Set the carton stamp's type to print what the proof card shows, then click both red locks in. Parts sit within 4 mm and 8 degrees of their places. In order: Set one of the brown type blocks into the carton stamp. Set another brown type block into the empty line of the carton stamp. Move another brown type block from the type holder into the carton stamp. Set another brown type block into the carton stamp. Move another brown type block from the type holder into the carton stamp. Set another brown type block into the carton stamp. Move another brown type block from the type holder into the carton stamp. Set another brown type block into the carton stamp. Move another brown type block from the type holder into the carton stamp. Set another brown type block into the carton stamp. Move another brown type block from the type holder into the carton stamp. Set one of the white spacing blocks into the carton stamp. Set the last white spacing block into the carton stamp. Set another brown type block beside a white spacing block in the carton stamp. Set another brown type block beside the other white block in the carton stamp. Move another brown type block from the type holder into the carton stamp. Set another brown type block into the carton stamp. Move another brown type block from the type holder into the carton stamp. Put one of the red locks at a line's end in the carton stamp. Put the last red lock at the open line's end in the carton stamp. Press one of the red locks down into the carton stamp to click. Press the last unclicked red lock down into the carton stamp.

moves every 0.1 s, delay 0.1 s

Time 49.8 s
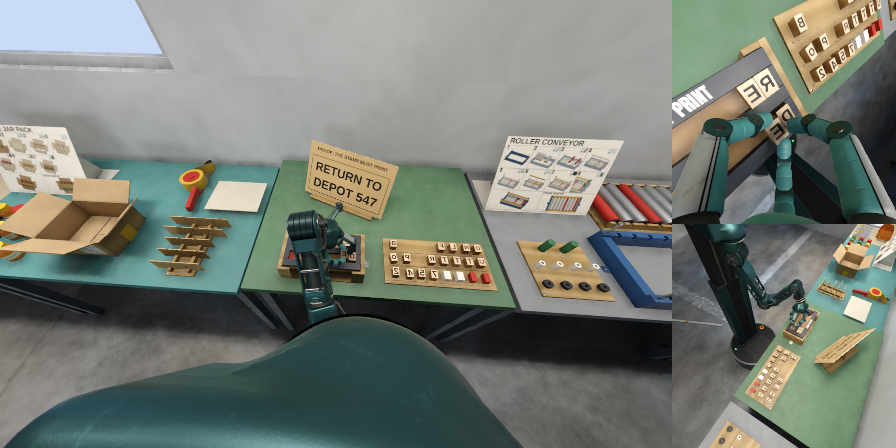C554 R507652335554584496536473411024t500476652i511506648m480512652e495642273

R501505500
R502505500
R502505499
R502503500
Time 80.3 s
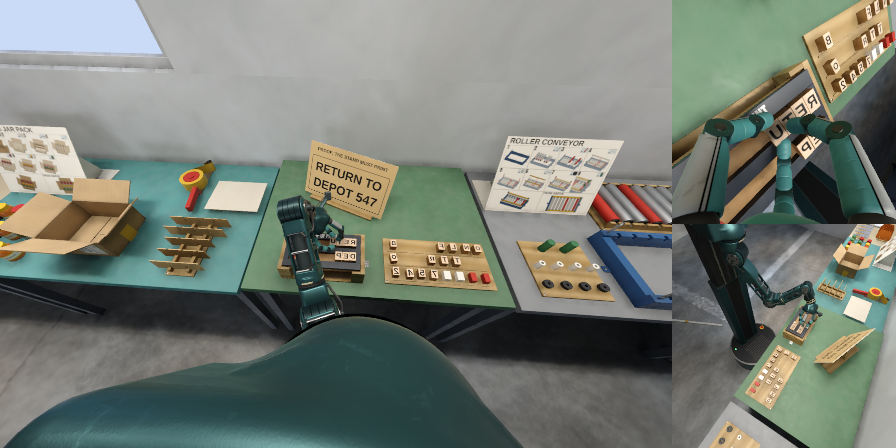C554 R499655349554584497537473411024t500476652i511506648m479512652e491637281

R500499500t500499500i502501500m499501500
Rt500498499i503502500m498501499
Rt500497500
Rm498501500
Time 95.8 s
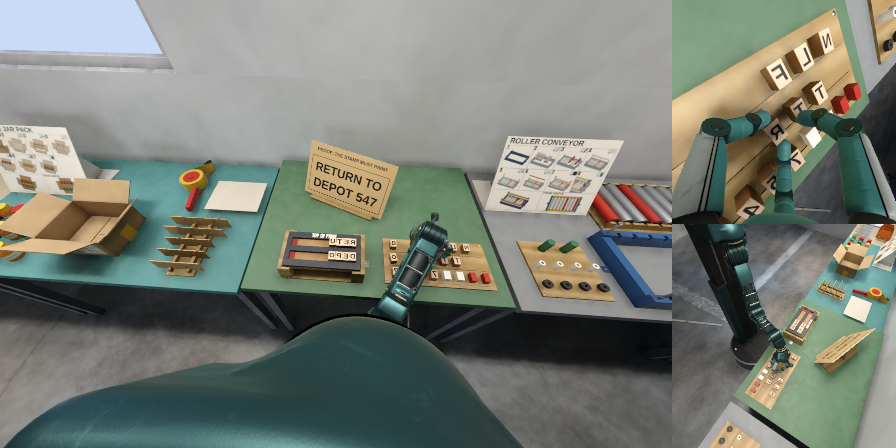C554 R585672341554584496536472411036t500474653i523513652m477513653e525638275

Rt500502499i498499499m503498499
Rt500505497i495497497m507496496
Rt500508496i491495495m511493494
Rm510494495
Rt500509497i495497498m510494496
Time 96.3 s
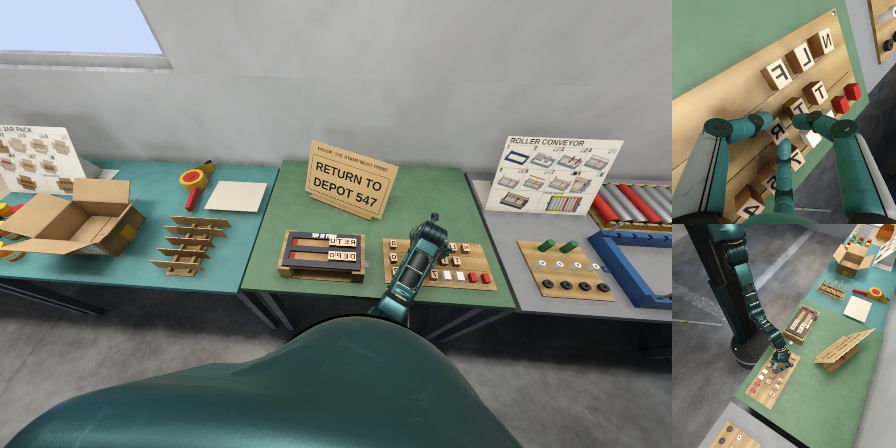C554 R585672341554584496536472411028t500476652i516509650m479512652e525638275

hold
hold
R500496500
R500488500
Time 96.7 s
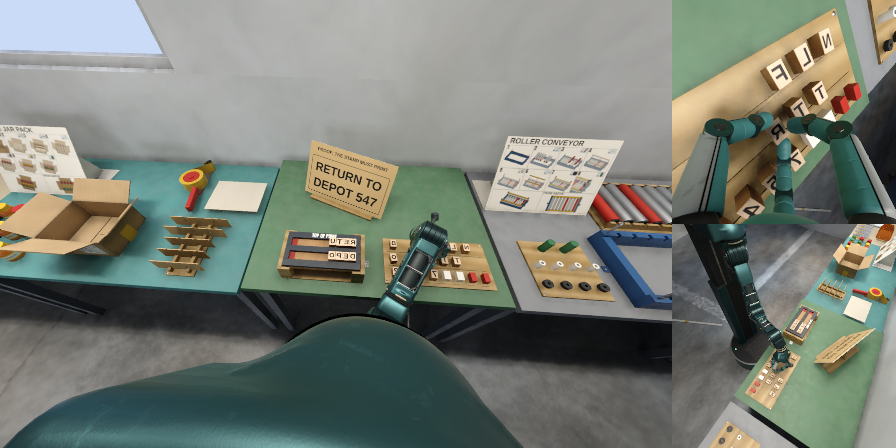C554 R585672341554584496536472411024t500476652i511506648m479512652e525638275

R494479501
R482474502
R468475503500500500500
R457480503
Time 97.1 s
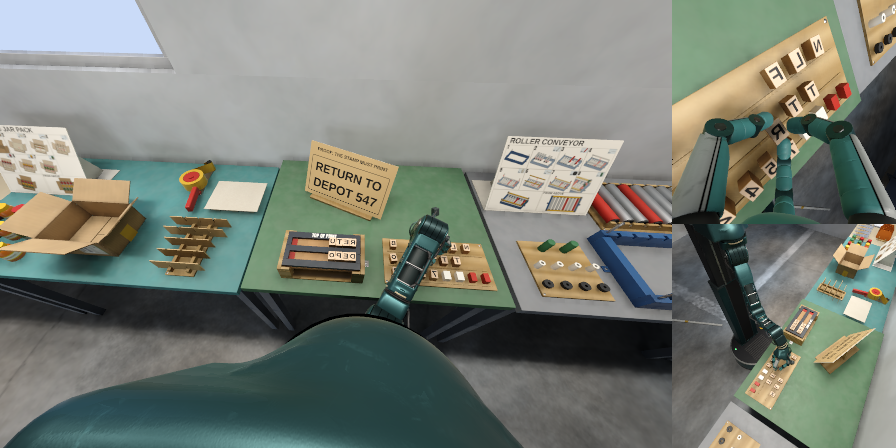C554 R581664341554584496536473411024t500476652i511506648m479512652e524638277

R451484503
R450485504
R450486505
R449486505
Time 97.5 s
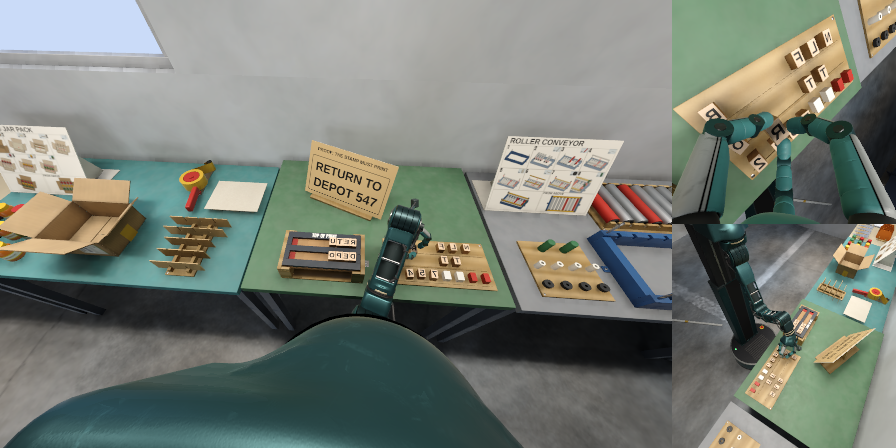C554 R562656343555584497536473411024t500476652i511506648m479512652e517639277

R449485504
R449485504
R449488504
R449491505
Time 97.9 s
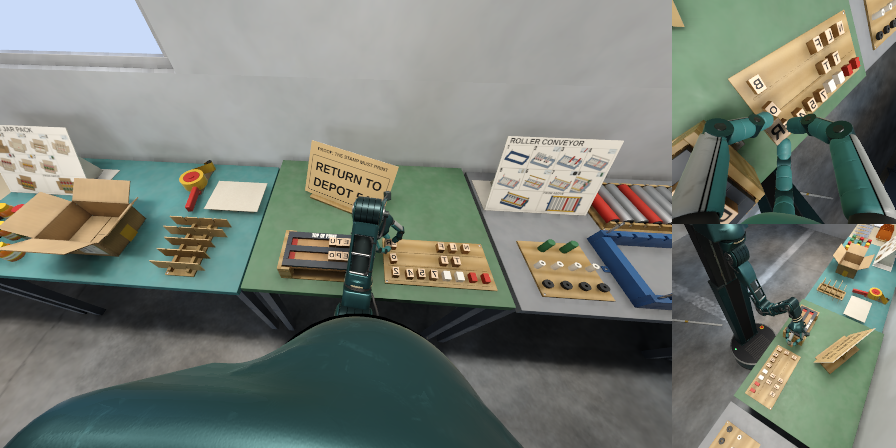C554 R540650345555584497536473411024t500476652i511506648m479512652e508639280

R448493505
R447497505
R447499504
R448500504
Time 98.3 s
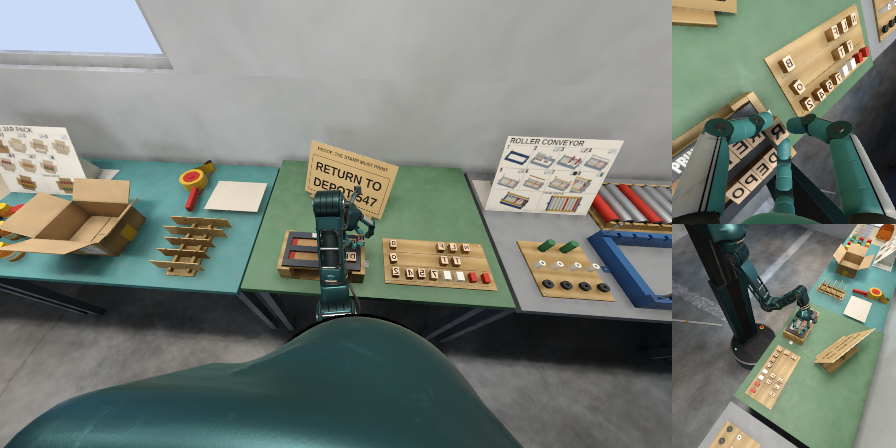C554 R518647347555584496536473411024t500476652i511506648m479512652e498637283

R449500504
R451501504
R462504504
R481512502
